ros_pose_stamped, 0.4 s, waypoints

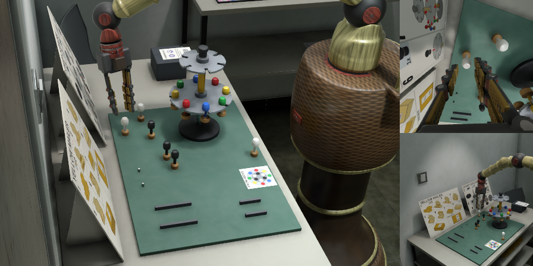R 771 -71 109, -7 26 -96, -97 -25 0, 34. Base. Camera 1055 1434 1146, -27 -76 -60, -95 31 4
pose: {position: {x: 0.7709, y: -0.0709, z: 0.1090}, orientation: {x: -0.784, y: 0.606, z: 0.107, w: 0.081}}
gripper: {position: 0.0339}
base: {forward: 0.0000, left: 0.0000, turn_left: 0.000}

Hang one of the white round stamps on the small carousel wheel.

pose: {position: {x: 0.7691, y: -0.0634, z: 0.0804}, orientation: {x: -0.784, y: 0.606, z: 0.108, w: 0.081}}
gripper: {position: 0.0179}
base: {forward: 0.0001, left: 0.0000, turn_left: 0.000}
